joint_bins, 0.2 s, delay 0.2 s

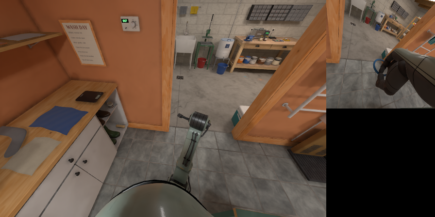R joints 37 19 130 -7 -109 12, 491 -312 226, 9 1 -100, 61 -79 5, 0, tips 22 45 129, 25 64 131, 8 54 78, -14 51 69. Torso joints 635. Base. Head -12 44. Camera 110 -17 819, 70 -14 -69, -20 -98 0

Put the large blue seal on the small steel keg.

128 128 128 128 128 128 0 128 128 128 128 128 128 128 128 128 128 128 128 128 128 128 128 128 128
